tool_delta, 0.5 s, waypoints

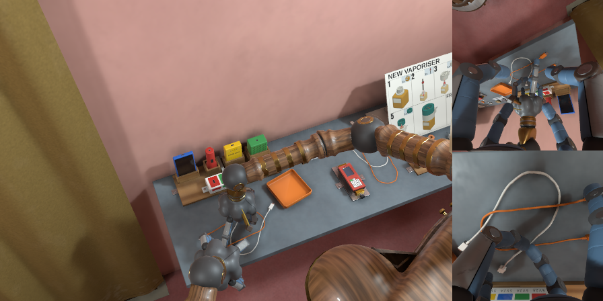R -39 1394 741, 0 100 1, -91 0 43, 0, tips 0 -8 164, 124 0 173, 0 8 164, -123 0 173. L -76 1214 521, 9 86 49, -80 36 -48, 90, tips 0 55 179, 55 0 179, 0 -55 179, -55 0 179. Base. Camera 1425, -5 80 60, 100 6 0

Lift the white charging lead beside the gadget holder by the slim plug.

R426482435500500500501t500507494i491500504m500489492r507500504 L500499500500500500500t500500500i500500500m500500500r500500500
